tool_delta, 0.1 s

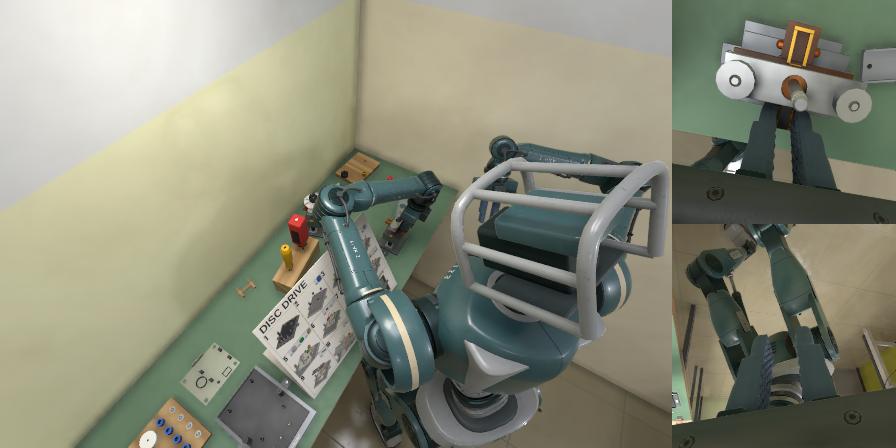R 441 763 589, -3 87 -50, 100 0 -5, 20. L 218 849 630, -12 99 8, 55 0 83, 14. Base. Camera 958, -1 80 60, 100 1 0

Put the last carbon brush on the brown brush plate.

R500500500 L500500497500500500508 B500500500
